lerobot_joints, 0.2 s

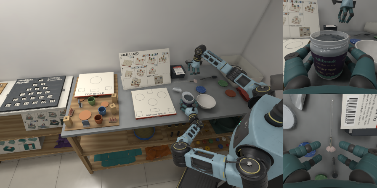R joints 58 55 -33 61 -118 103 -139, 529 -508 100, 4 4 -100, 67 -74 0, 37, tips 19 -27 111, 19 27 111, -19 27 111, -19 -27 111. L joints 61 6 -109 91 -45 -43 -157, 435 -224 52, 59 -80 -9, -80 -59 0, 77, tips 19 45 131, 19 -48 131, -19 -48 131, -19 45 131. Torso joints 689. Base. Camera 302 613 918, 38 -58 -72, -83 -56 2
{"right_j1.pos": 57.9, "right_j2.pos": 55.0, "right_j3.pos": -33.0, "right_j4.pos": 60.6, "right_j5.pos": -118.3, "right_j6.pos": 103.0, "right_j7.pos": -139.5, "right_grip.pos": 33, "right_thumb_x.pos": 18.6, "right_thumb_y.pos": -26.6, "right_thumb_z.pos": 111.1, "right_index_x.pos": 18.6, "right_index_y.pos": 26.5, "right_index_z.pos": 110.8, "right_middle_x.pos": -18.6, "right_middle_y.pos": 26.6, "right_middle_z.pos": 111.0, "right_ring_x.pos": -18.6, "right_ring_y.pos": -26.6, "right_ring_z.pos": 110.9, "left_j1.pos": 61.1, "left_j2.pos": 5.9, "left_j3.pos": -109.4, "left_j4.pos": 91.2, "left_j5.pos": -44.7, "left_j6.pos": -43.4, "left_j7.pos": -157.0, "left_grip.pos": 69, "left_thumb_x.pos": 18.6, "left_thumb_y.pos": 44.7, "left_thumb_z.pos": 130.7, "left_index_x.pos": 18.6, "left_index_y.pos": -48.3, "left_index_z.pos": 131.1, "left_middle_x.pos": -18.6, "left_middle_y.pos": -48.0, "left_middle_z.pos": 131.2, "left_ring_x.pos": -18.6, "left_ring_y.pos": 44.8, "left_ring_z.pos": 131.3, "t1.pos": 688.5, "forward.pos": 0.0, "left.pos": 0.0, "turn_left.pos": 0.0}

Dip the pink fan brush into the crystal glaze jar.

{"right_j1.pos": 59.2, "right_j2.pos": 48.6, "right_j3.pos": -37.4, "right_j4.pos": 56.2, "right_j5.pos": -122.7, "right_j6.pos": 100.2, "right_j7.pos": -137.1, "right_grip.pos": 33, "right_thumb_x.pos": 18.6, "right_thumb_y.pos": -26.9, "right_thumb_z.pos": 110.7, "right_index_x.pos": 18.6, "right_index_y.pos": 27.2, "right_index_z.pos": 110.9, "right_middle_x.pos": -18.6, "right_middle_y.pos": 26.8, "right_middle_z.pos": 111.1, "right_ring_x.pos": -18.6, "right_ring_y.pos": -27.4, "right_ring_z.pos": 110.7, "left_j1.pos": 61.0, "left_j2.pos": 5.9, "left_j3.pos": -109.4, "left_j4.pos": 91.2, "left_j5.pos": -44.8, "left_j6.pos": -43.4, "left_j7.pos": -156.9, "left_grip.pos": 56, "left_thumb_x.pos": 18.6, "left_thumb_y.pos": 17.9, "left_thumb_z.pos": 127.0, "left_index_x.pos": 18.6, "left_index_y.pos": -5.3, "left_index_z.pos": 123.0, "left_middle_x.pos": -18.6, "left_middle_y.pos": -6.0, "left_middle_z.pos": 123.2, "left_ring_x.pos": -18.6, "left_ring_y.pos": 3.9, "left_ring_z.pos": 122.4, "t1.pos": 688.6, "forward.pos": 0.0, "left.pos": -0.2, "turn_left.pos": 0.0}
